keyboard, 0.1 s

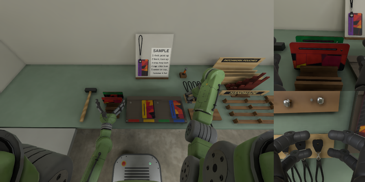R 393 665 389, 0 100 0, -100 0 1, 28, tips 18 -22 131, 18 22 130, -18 22 131, -18 -22 131. L -168 611 353, 0 0 100, 100 0 0, 126, tips 18 84 141, 18 -84 141, -18 -84 141, -18 84 141. Base. Head 0 54. Camera 1522, 0 81 58, 100 0 0

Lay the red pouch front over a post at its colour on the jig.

-
